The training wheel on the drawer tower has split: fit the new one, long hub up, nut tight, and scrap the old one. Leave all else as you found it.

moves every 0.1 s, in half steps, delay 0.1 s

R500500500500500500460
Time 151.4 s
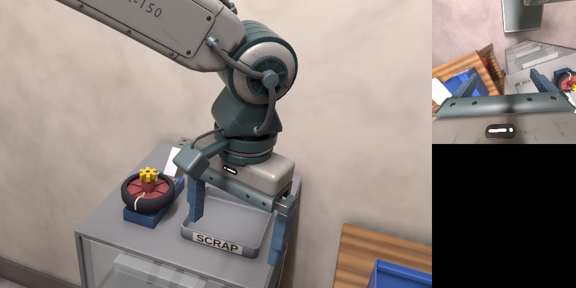C530 R512596357501600500419500559110e434502335

R493502512500506500460
R484508531500516502463
R471514558500536502500
R461520580500558500500
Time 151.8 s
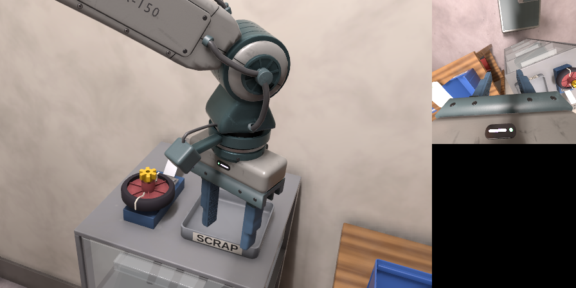C530 R509597361500600500425500566052e433502335

R455522593498574498500
R453524593498582500500
R457522587500586500500
R459520581502588500500
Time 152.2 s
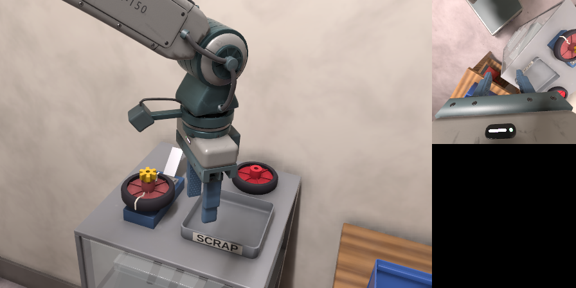C530 R499602382500600499478501598052e434503339

R458518579502588500500
R460520578500586500500
R463520580500586500500
R461520580500588500500
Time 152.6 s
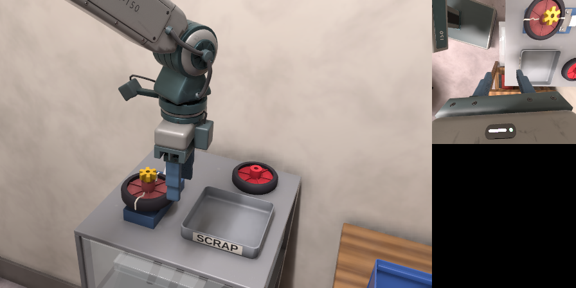C530 R491606397500600499533501594052e436503343

R459520583500588500500
R457522587500588498500
R455524591500584498500
R453524593502578498500
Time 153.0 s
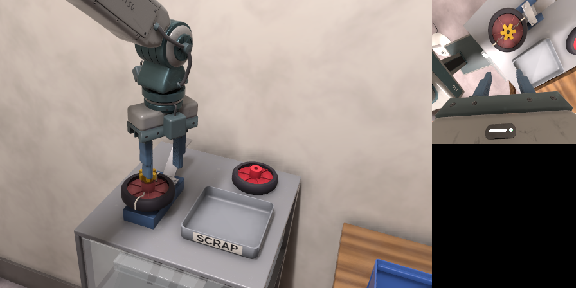C530 R481611418500600499587500549052e441506355

R459520583502560500500
R469514560502540500500
R484508533502522500500
R495502512
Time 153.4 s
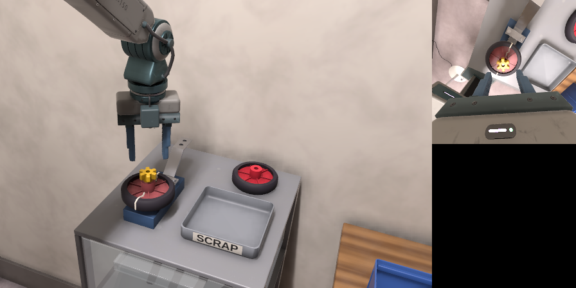C530 R474614431500600500598500520052e442509363

R500500502
R500500500
hold
R500518500
R502544498
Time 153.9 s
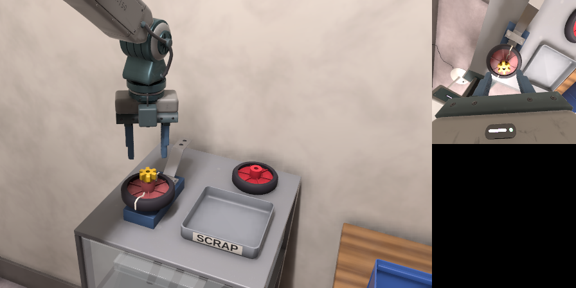C530 R474614432500600500598500518052e442509364

R502560500
R500558500
R500540500
R500518498500500500500
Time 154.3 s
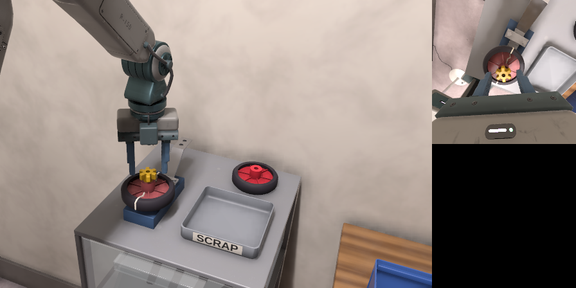C530 R474625432500600500598500518052e444512369

hold
R500498500
hold
hold
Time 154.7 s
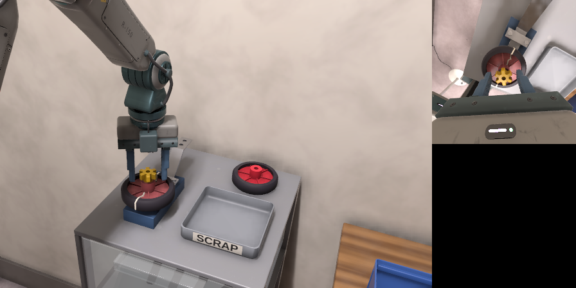C530 R474627432500600500598500518052e445513371

R500500500500500500460
R500500500500500500460
R500500500500500500465
hold
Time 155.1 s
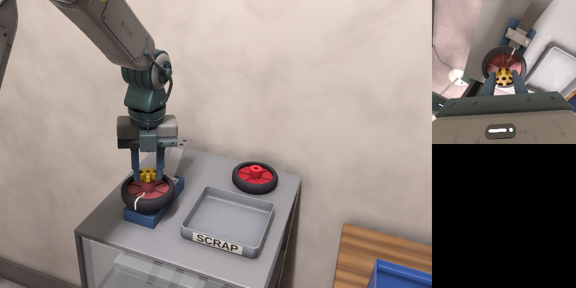C530 R474627432500600500598500518034e445513371

R502500500500496500500
R502500500500478500500
R502500500500456500500
R502500500500426500500e520502491
R500500500500402500500
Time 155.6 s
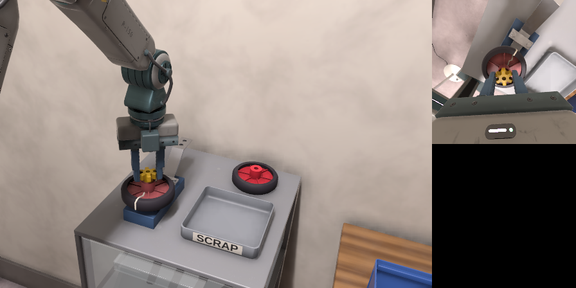C530 R474627432500600500595500532034e446513370

R500500500500392502500
R500500500500390502500
R500500500500390502500
R500500500500392502500
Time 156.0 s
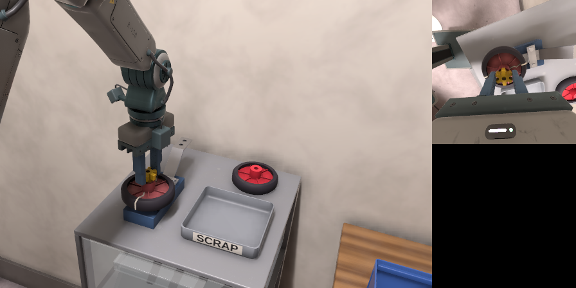C530 R474627432500600500546500589034e450513368

R500500500500392502500
R500500500500392502500e529506488
R500500500500392502500
R500500500500392502500
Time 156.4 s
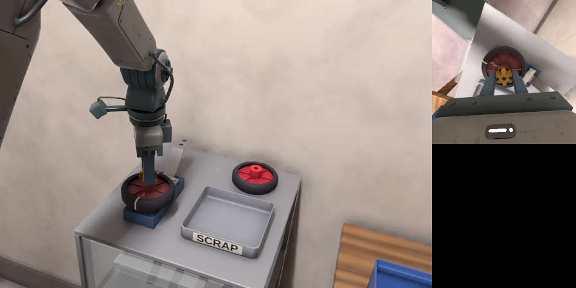C530 R474627432501600500469500595034e455513366

R500498500500392502500
R500498500500392502500
R500498500500392502500e535510488
R500498500498392502500
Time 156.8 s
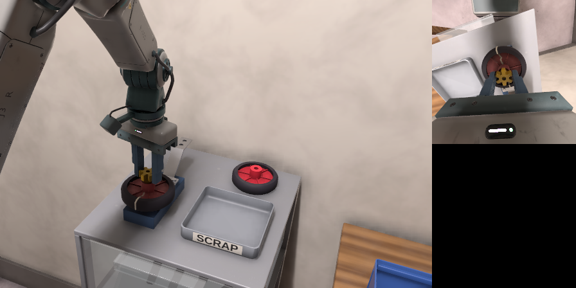C530 R474627432501600500410501544034e460515363

R500498500498392502500
R500498500500392502500
R500498500500392502500e541518486
R500498500498392502500
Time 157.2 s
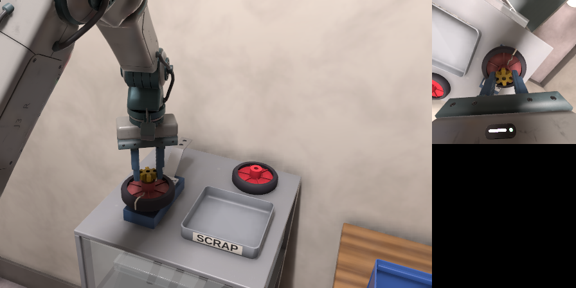C530 R474627432501600501410501457034e469518360

R500498500498392502500
R500498500498392502500
R500498500498392502500
R500498500498392502500e549532485
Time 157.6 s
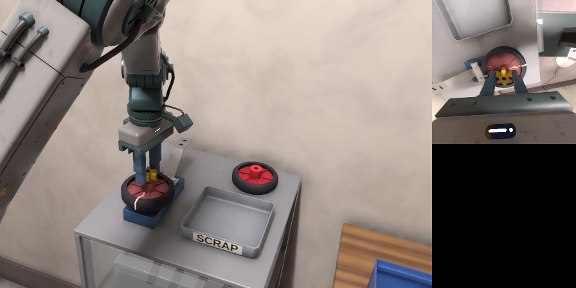C530 R474627432501600501459501409034e475521357

R500498502498392502500
R500498502500392500500
R500498502500392500500
R502498502500402500500
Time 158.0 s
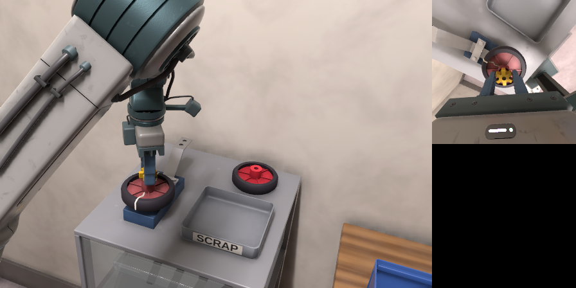C530 R474627431500600500546500411034e487529354

R502498502500440500500e528526494
R502498502500478500500
hold
hold
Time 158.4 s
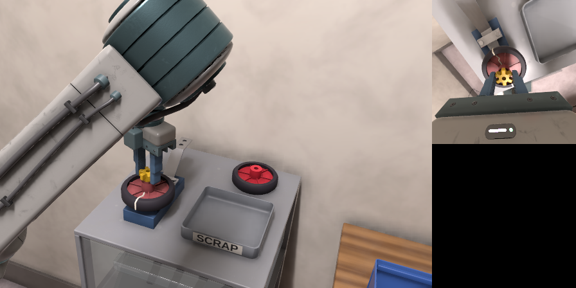C530 R474627431500600500575500434034e491532353

R500500500500500500500
hold
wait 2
R500500500500500500512
hold
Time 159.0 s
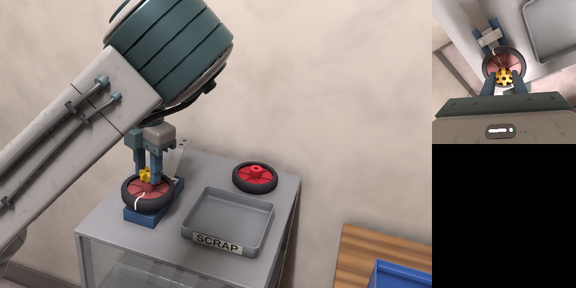C530 R474627431500600500575500434034e491532353

hold
hold
R500500500500506500500
R500500500498542500500
R500498500498584500500
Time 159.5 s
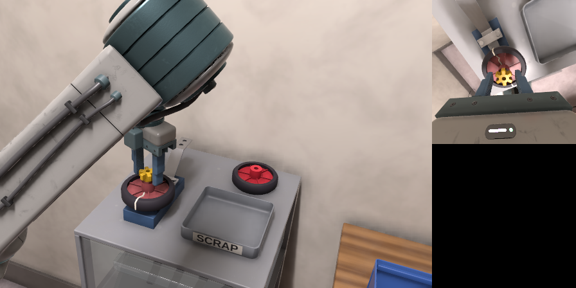C530 R474627432500600500572500431046e489531353

R500496502500604500500
R500498500500608500500
R500500500500610500500e459470512
R500500500500610498500
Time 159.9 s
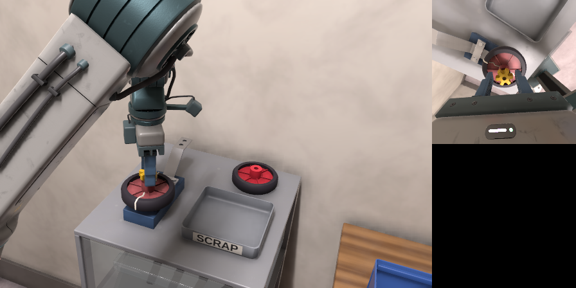C530 R474627432500600500515500401046e482525355

R500500500498608498500
R500498500498608500500
R500498500500608500500
R500500500500608500500e465484510
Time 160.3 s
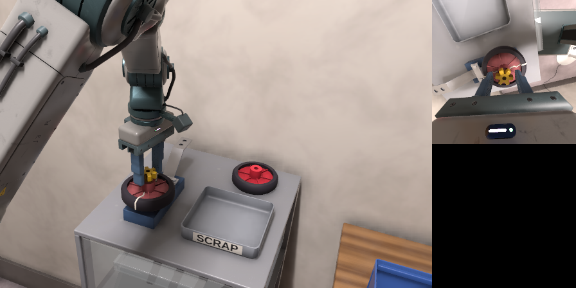C530 R474627432500600500431500428046e470518359

R500500500500608500500
R500500500500610500500
R500498500500610498500
R500500498498608498500
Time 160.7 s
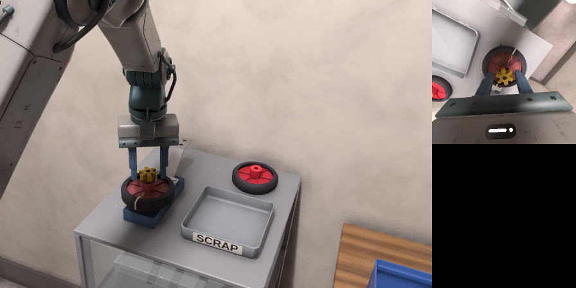C530 R474627432500600500401500490046e465516361

R500500500498608500500e479492511
R500500500500608500500
R500500500500608500500
R498500500500608500500
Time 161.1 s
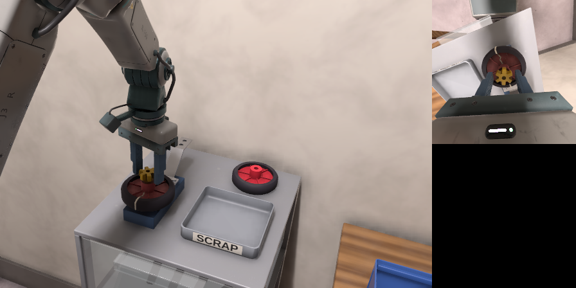C530 R474627432500600500430500572046e457514365

R500500500500608500500
R502500500500608498500
R500500500500610498500
R500500500500610500500e482498507
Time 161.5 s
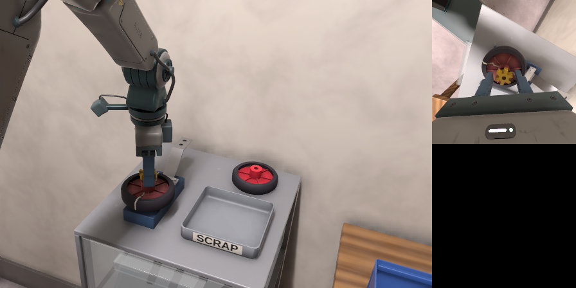C530 R474627432500600500493500600046e453513367

R500500498500608500500
R502498498500608500500
R498498500498608500500
R500500502498604500500
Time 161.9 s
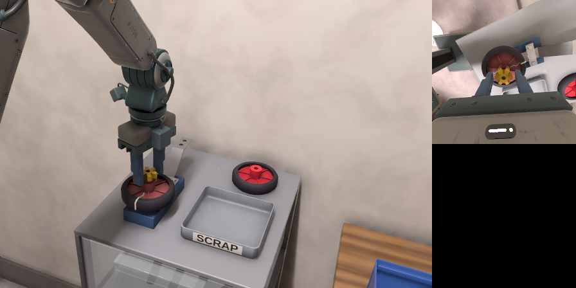C530 R474627432500600500575500567046e448513369

R502500500500568498500
R500500500500526498500
R500500498500504500500
R500500500500500500483
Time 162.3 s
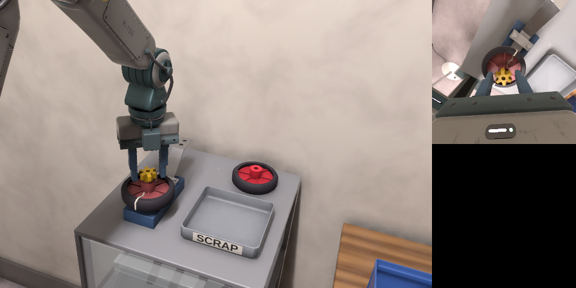C530 R474627432500600500595500532046e446513370

hold
hold
hold
R502500500500494500493
